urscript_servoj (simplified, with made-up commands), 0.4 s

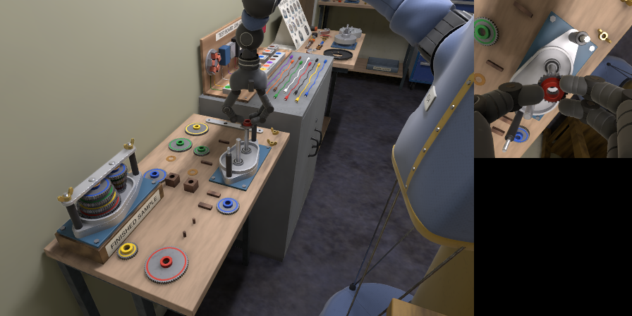R joints 122 40 -117 127 -71 15 -24, 606 -178 143, 0 1 -100, -95 -32 0, 17, tips 0 -22 159, 15 17 160, -15 18 160. Torso joints 644. Base. Camera 468 725 656, 15 -80 -58, -98 -19 0
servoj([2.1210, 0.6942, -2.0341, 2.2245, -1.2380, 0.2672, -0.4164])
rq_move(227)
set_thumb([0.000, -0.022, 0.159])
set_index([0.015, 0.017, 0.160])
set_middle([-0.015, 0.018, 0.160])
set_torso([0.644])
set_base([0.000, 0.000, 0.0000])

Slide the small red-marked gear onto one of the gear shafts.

servoj([2.0996, 0.7064, -2.0354, 2.2248, -1.2203, 0.2421, -0.4145])
rq_move(251)
set_thumb([0.000, -0.012, 0.154])
set_index([0.015, 0.010, 0.156])
set_middle([-0.015, 0.010, 0.156])
